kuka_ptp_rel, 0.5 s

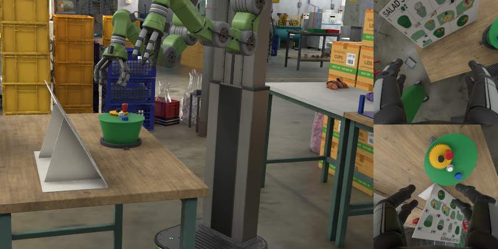R joints -10 -11 55 83 133 138 27, 531 -93 238, 31 15 -94, -41 91 1, 80, tips 18 -48 147, 18 48 147, -18 48 147, -18 -48 147. L joints 5 12 78 39 53 -139 87, 631 247 371, 34 3 -94, -72 -63 -28, 126, tips 18 74 147, 18 -74 147, -18 -74 147, -18 74 147. Torso joints 792. Base. Camera 1699 1610 572, -66 -71 -23, -74 67 5

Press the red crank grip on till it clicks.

R: PTP_REL {A1 -3.73, A2 -3.45, A3 -3.59, A4 5.40, A5 -2.21, A6 -2.94, A7 11.76}
R: GRIP(55.5)
R: SET_thumb({thumb_x 0.0, thumb_y 13.3, thumb_z -12.0})
R: SET_index({index_x 0.0, index_y -13.8, index_z -13.1})
R: SET_middle({middle_x 0.0, middle_y -13.3, middle_z -12.3})
R: SET_ring({ring_x 0.0, ring_y 13.4, ring_z -13.5})
L: PTP_REL {A1 0.01, A2 -0.08, A3 0.10, A4 0.02, A5 0.04, A6 -0.05, A7 0.03}
